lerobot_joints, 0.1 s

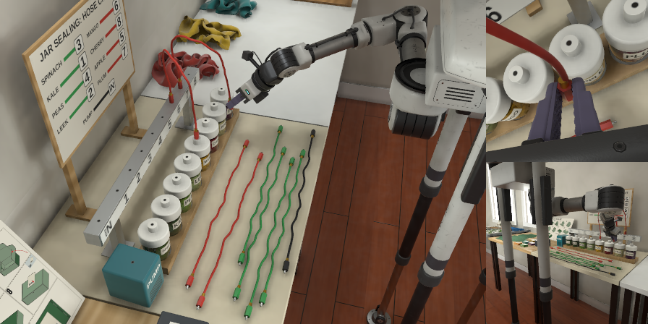R joints 91 96 -100 125 58 -46 65, 732 -191 961, 67 0 -74, -21 -96 -19, 13. Torso joints 685. Base. Camera 382 1006 1896, 19 -70 -69, -97 -26 0
{"j1.pos": 91.0, "j2.pos": 95.9, "j3.pos": -99.5, "j4.pos": 125.3, "j5.pos": 58.2, "j6.pos": -46.2, "j7.pos": 65.3, "grip.pos": 12, "t1.pos": 685.2, "forward.pos": 0.0, "left.pos": 0.0, "turn_left.pos": 0.0}

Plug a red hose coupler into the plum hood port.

{"j1.pos": 95.0, "j2.pos": 96.7, "j3.pos": -100.3, "j4.pos": 121.3, "j5.pos": 55.0, "j6.pos": -38.6, "j7.pos": 57.2, "grip.pos": 0, "t1.pos": 687.1, "forward.pos": 0.0, "left.pos": 0.0, "turn_left.pos": 0.0}
